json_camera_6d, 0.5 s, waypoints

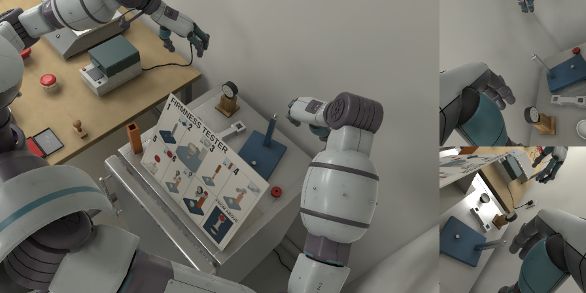R 247 -50 1016, 29 29 91, -70 -58 41, 60, tips 21 18 153, 30 98 155, 6 98 154. L -109 -310 1192, 13 41 90, -97 -14 20, 75, tips 21 -11 153, 30 -106 155, 6 -106 154. Base. Camera 1150, 7 -54 -84
{"right": {"position": [0.247, -0.050, 1.016], "rotation": [-0.648, 0.761, -0.039, -0.704, -0.578, 0.413], "gripper": 0.060, "thumb": [0.021, 0.018, 0.153], "index": [0.030, 0.098, 0.155], "middle": [0.006, 0.098, 0.154]}, "left": {"position": [-0.109, -0.310, 1.192], "rotation": [-0.210, 0.902, -0.376, -0.969, -0.141, 0.203], "gripper": 0.075, "thumb": [0.021, -0.011, 0.153], "index": [0.030, -0.106, 0.155], "middle": [0.006, -0.106, 0.154]}, "base": [0.000, 0.000, 0.000]}

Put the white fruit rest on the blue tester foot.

{"right": {"position": [0.247, -0.050, 1.016], "rotation": [-0.648, 0.761, -0.039, -0.703, -0.578, 0.414], "gripper": 0.060, "thumb": [0.021, 0.017, 0.153], "index": [0.030, 0.099, 0.154], "middle": [0.006, 0.099, 0.154]}, "left": {"position": [-0.160, -0.251, 1.287], "rotation": [-0.686, 0.715, -0.134, -0.689, -0.578, 0.437], "gripper": 0.075, "thumb": [0.021, -0.011, 0.153], "index": [0.030, -0.105, 0.155], "middle": [0.006, -0.106, 0.154]}, "base": [0.000, 0.000, 0.000]}
